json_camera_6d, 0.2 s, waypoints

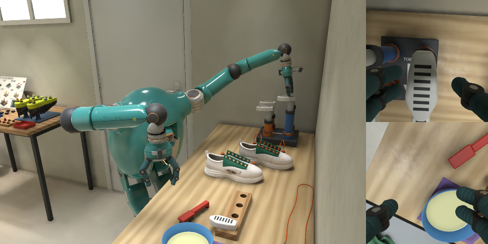R -75 198 986, 4 94 33, 98 -10 17, 64, tips 0 -41 146, 12 40 147, -12 40 147. L 596 -167 1641, 20 95 25, -39 32 -86, 54, tips 0 36 145, 12 -35 146, -12 -35 147. Base. Camera 710, -3 -95 -32
{"right": {"position": [-0.075, 0.198, 0.986], "rotation": [-0.191, -0.316, 0.929, 0.981, -0.100, 0.168], "gripper": 0.064, "thumb": [0.000, -0.041, 0.146], "index": [0.012, 0.040, 0.147], "middle": [-0.012, 0.040, 0.147]}, "left": {"position": [0.596, -0.167, 1.641], "rotation": [0.897, -0.075, -0.436, -0.394, 0.316, -0.863], "gripper": 0.054, "thumb": [0.000, 0.036, 0.145], "index": [0.012, -0.035, 0.146], "middle": [-0.012, -0.035, 0.147]}, "base": [0.000, 0.000, 0.000]}

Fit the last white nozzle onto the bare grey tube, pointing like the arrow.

{"right": {"position": [-0.075, 0.198, 0.986], "rotation": [-0.192, -0.317, 0.929, 0.981, -0.100, 0.168], "gripper": 0.065, "thumb": [0.000, -0.041, 0.146], "index": [0.012, 0.040, 0.147], "middle": [-0.012, 0.040, 0.147]}, "left": {"position": [0.583, -0.176, 1.600], "rotation": [0.898, -0.062, -0.435, -0.394, 0.320, -0.861], "gripper": 0.055, "thumb": [0.000, 0.036, 0.146], "index": [0.012, -0.035, 0.147], "middle": [-0.012, -0.036, 0.147]}, "base": [0.000, 0.000, 0.000]}
